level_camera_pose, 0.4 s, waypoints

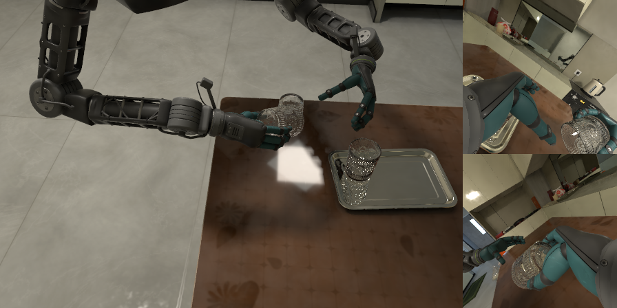R 104 685 757, 72 39 57, 64 -6 -77, 66, tips 14 3 125, 21 85 125, 4 83 125, -12 79 122. L 263 674 800, -77 39 -51, -54 3 84, 96, tips 15 11 123, 21 -105 124, 4 -105 125, -13 -106 122. Base. Camera 1623, 0 72 69, 100 0 0
R526671439572539557564494423066t500500500i500500500m500500500r500500500 L566669450423539449446503584096t500500500i500500500m500500500r500500500 B500500500

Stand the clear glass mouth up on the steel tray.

R531665437580511559559497420052t503528498i499482498m501490498 L559665453418511443443501582096
